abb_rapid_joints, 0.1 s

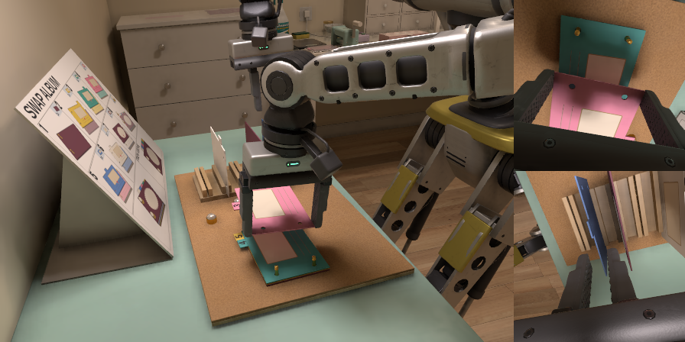R joints 111 20 -115 95 -68 70 -21, 436 -51 164, -3 4 -100, 100 -4 -4, 19. L joints 84 44 -97 91 -96 75 -44, 495 210 69, 7 -4 -100, 100 -3 7, 94. Torso joints 386. Base. Camera 651 676 404, -23 -86 -45, -96 28 -5
T_ROB_R: MoveAbsJ [111.4,19.8,-115.3,94.8,-67.5,70.3,-21.3], vmax, fine, tool0;
T_ROB_R: g_MoveTo 18.5;
T_ROB_L: MoveAbsJ [83.8,43.9,-96.6,91.1,-96.1,74.8,-43.9], vmax, fine, tool0;
T_ROB_L: g_MoveTo 93.8;
Set_torso [386.4];
Set_base [0.0,0.0,0.0];

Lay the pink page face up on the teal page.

T_ROB_R: MoveAbsJ [112.1,20.4,-116.8,97.8,-70.5,69.8,-21.2], vmax, fine, tool0;
T_ROB_L: MoveAbsJ [83.3,41.1,-97.4,86.7,-94.7,77.9,-42.6], vmax, fine, tool0;
T_ROB_L: g_MoveTo 88.7;
Set_base [-0.1,0.0,0.0];
